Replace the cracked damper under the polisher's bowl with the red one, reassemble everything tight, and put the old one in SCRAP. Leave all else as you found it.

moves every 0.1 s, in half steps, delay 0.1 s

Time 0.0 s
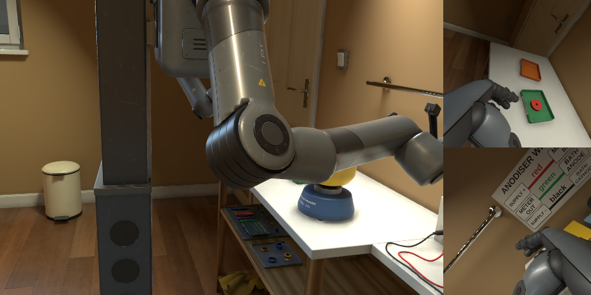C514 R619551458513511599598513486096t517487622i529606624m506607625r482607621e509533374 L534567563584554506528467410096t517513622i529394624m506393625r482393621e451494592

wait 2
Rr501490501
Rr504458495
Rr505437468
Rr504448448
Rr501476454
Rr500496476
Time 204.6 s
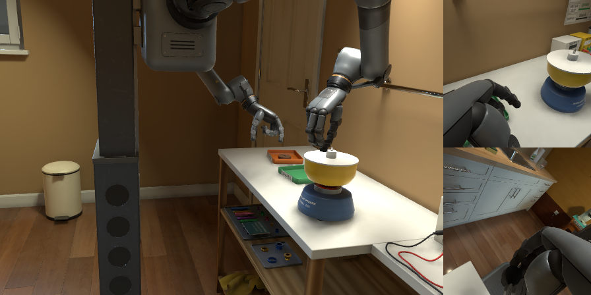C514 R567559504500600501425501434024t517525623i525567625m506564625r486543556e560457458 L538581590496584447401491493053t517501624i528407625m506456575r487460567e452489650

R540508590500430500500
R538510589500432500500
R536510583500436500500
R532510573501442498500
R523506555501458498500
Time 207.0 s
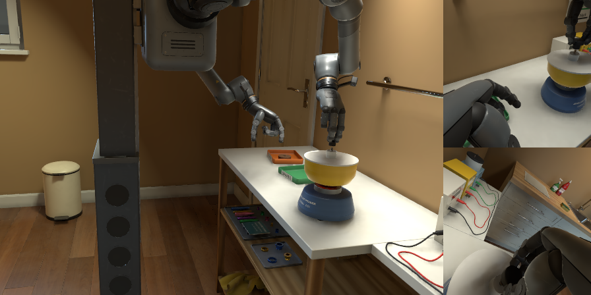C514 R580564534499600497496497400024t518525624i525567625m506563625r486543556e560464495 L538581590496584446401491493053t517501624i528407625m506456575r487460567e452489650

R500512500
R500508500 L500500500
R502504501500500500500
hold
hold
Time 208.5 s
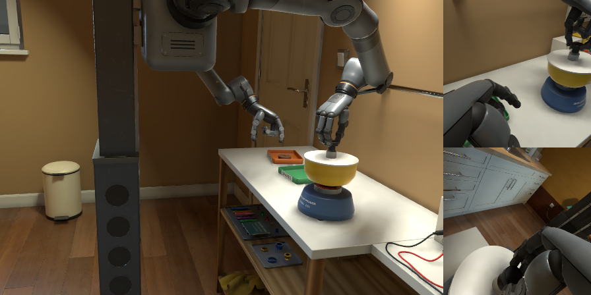C514 R580567534500600500413500451024t518525624i525567625m506563625r486543556e562475487 L538581590496584447401491493053t517501624i528407625m506456575r487460567e452489650

R503504499500610500500
R501504498502612501500 L501500498
R502504497502612501500
R502504497502610501500
R501504498502610501500e484482407
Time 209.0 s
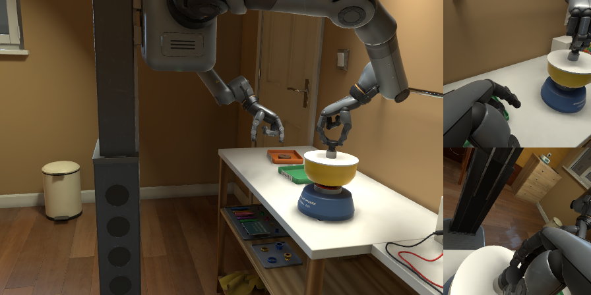C514 R580567534500600500413501550024t517525624i525566625m506563625r486543556e563477465 L538581590496584446401491493053t517501624i528407625m506456575r487460567e452489650

R501504498502612501500
R499504497502612501500
R498504499502610501500
R497504501502610501500
R495504504502610501500
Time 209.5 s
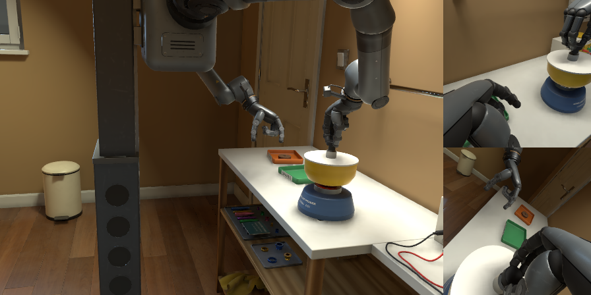C514 R580567534500600500510500600024t517524624i525566624m506563625r486543556e557465445 L538581590496584447401491493053t517501624i528407625m506456575r487460567e452489650

R494502505502610501500e510394594
R495502504502610501500e506410618
R499502502500610500500e504454600
R499502502498610499500e509506557
R497504501498612499500e518552520 L499500502
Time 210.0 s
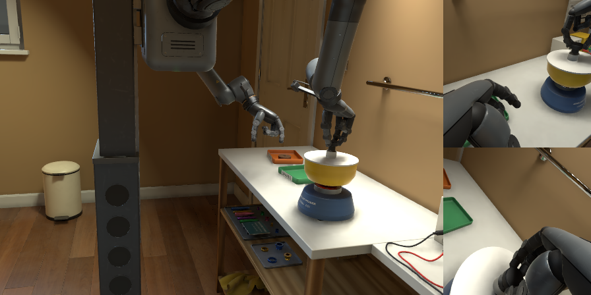C514 R581567534500600501586499551024t514523623i525564624m506563625r486543556e559447465 L538581590496584446401491493053t517501624i528407625m506456575r487460567e452489650

R496504499499608502500t507527492i499490497m500488495e520582506
R494504498499592502500
R494504501497572501500
R493504503497542501500
R493504503500514500500
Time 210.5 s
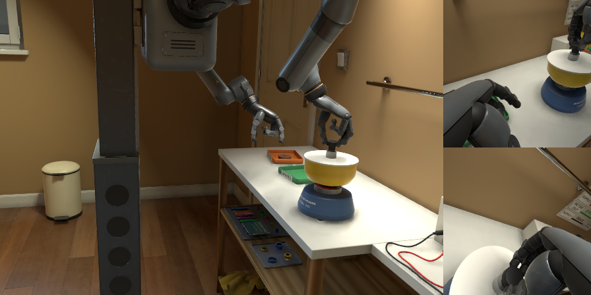C514 R581567533500600500596500471024t516524623i525566624m506563625r486543556e563461470 L538581590496584447401491493053t517501624i528407625m506456575r487460567e452489650

R496504502
L501500498
Rt504519495i499490497m500490496
Rt501507499i500497499m500496499
Rt500499500i500501500m500501500
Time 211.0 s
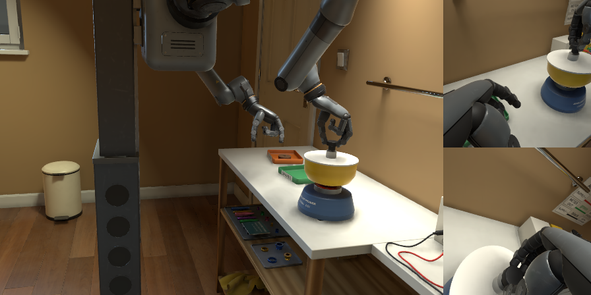C514 R580567533501600500595500468024t517524623i525566625m506564625r486543556e563462471 L538581590496584447401491493053t517501624i528407625m506456575r487460567e452489650

R498504503500494500500i500501500m500501500
R498504503500488500500t500498500i500501500m500502500
R498502503499474502500t500498500i500502500m500502500
R499500502501456503500t500495500i500505500m500507500r500499502
R499500502502434501500t500497500i501505500m500508499r500498505e494500438
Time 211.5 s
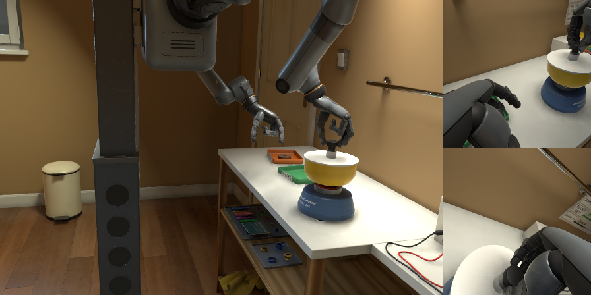C514 R580567534500600500599500488032t516521623i526571625m506569625r486543556e562461468 L538581590496584446401491493053t517501624i528407625m506456575r487460567e452489650

R500498500501416498500t500499500i500503500m500507499r500497506
R501500498501404498500m500502500r500498507e485476437
R501500498500394500500i500499500m500499500r500499505
R500500500500390500500r500500504
R502498501502390501500t500501500
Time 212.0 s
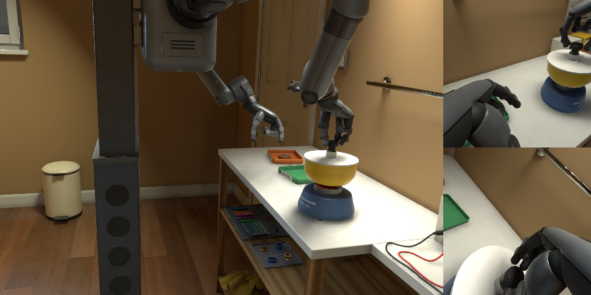C514 R580567534501600500570500571037t516520623i526573625m506574625r487540565e559458451 L538581590496584446401491493053t517501624i528407625m506456575r487460567e452489650

R501500498500390500500
R502500497500390500500
R502500497499390502500
R502500501499390502500e516538530
R501498503499390502500
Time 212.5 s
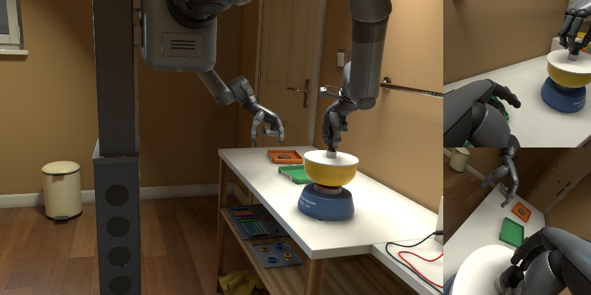C514 R580568534501600500484501599036t517520623i526573625m506574624r487540566e559462449 L538581590496584447401491493053t517501624i528407625m506456575r487460567e452489650

R502498501499390502500
R501498503502392501500
R499500502500390500500
R501498503500390500500e508516602
R499498504497390501500
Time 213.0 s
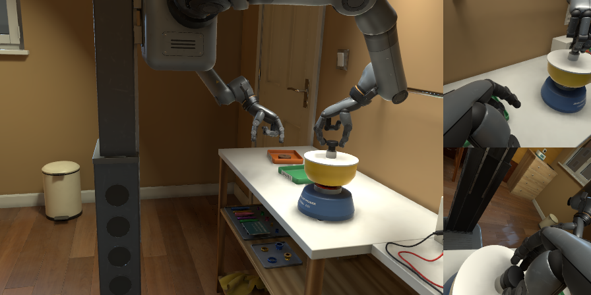C514 R580568533500600501404500527036t517521623i526573625m506574624r487540566e563471472 L538581590496584447401491493053t517501624i528407625m506456575r487460567e452489650

R499498504498390499500
R499498504498390499500
R499498502498390499500
R499498502498390499500
R499498502498390499500
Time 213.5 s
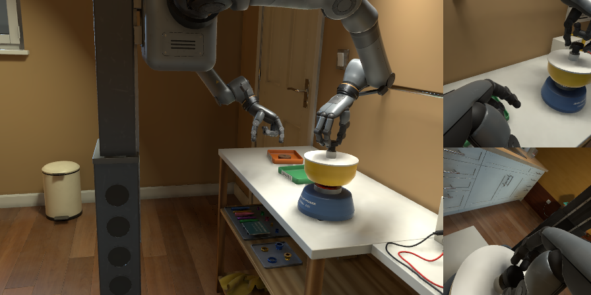C514 R580567533500600501421500438036t517521623i526573625m506574624r487540566e562472489 L538581590496584446401491493053t517501624i528407625m506456575r487460567e452489650

R499498502498392499500
R499498502500408500500
R499500502500428500500
R499500502498460499500
hold
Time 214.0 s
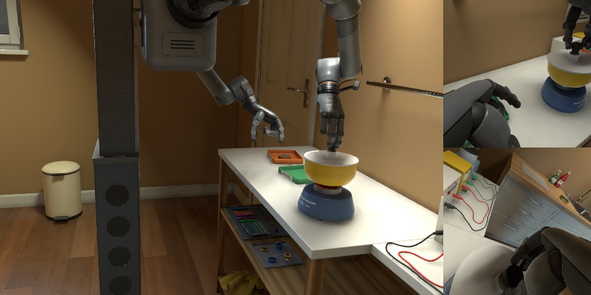C514 R580567534500600500495500400036t517521623i526573625m506574624r487540566e558462499 L538581590496584446401491493053t517501624i528407625m506456575r487460567e452489650

R500500500500498500500
hold
hold
R500498500500502500500t500502500i500497500m500497500
R500500500500504500500t500505500i500495500m500495500
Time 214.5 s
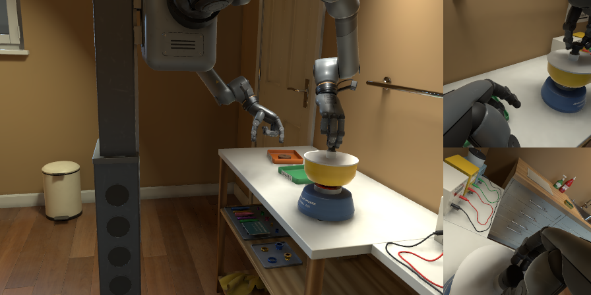C514 R580567534500600500496500400035t517521623i526572625m506573624r487540566e558462499 L538581590496584446401491493053t517501624i528407625m506456575r487460567e452489650

R500500500501506498500i500495500
R501500498500510500500t500504500i500495500m500495500
R501500498500522500500t500499500i500500499m500495500
R500500500500538500500m500495500
R500500500502560501500t501505499i500496499m500499499
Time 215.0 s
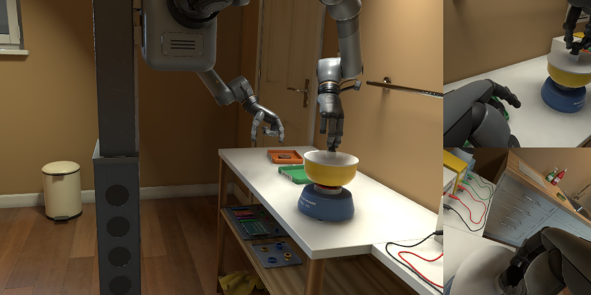C514 R580567534500600500478500403029t516523624i526569624m506567625r487540566e559464498 L538581590496584446401491493053t517501624i528407625m506456575r487460567e452489650

R500500500502580501500t502515497i499491499m500495498r500500498
R500502500500596500500t502522494i499488498m500491496r500500497
R500502500500604500500t503525493i499487497m500489496e514532461
R500502500502608501500i499486496r500500497
R500502500502610501500m500489496r500500497
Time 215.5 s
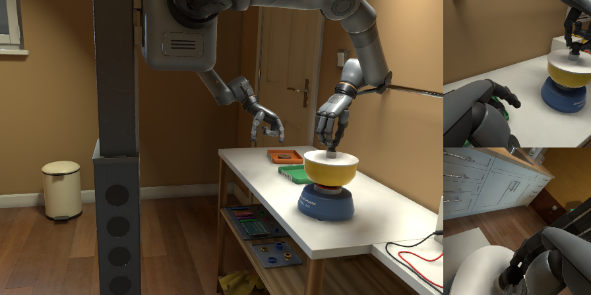C514 R580567534501600500415500448024t515526623i525567625m506566624r487540564e561472491 L538581590496584446401491493053t517501624i528407625m506456575r487460567e452489650

R500502500502610501500
R500502500502610501500r500500497e505490411
R500502500503610499500
R500502500501610498500
R500502500502610501500r500501498
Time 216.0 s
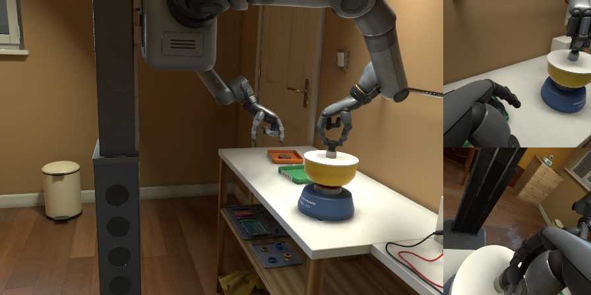C514 R580567534500600500413501549024t515526623i525567625m506565624r487540559e563472469 L538581590496584446401491493053t517501624i528407625m506456575r487460567e452489650

R500502500502610501500
R499502502501610498500
R499502502501610498500t504524492m500490496r500501499
R499502502503610499500
R499502502503610499500 L501500503
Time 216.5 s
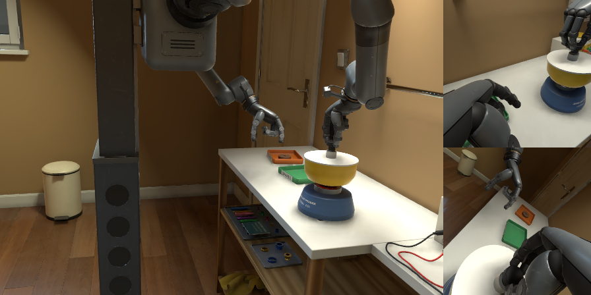C514 R580567534500600500499500600024t515525623i525567625m506565624r487542557e559465448 L538581590496584447401491493053t517501624i528407625m506456575r487460567e452489650

R499502504502610501500e503452534
R499500504500610500500e507480532
R501500503498610499500e509530511
R499502502498608499500
R498502499498608499500t506526492r500501499
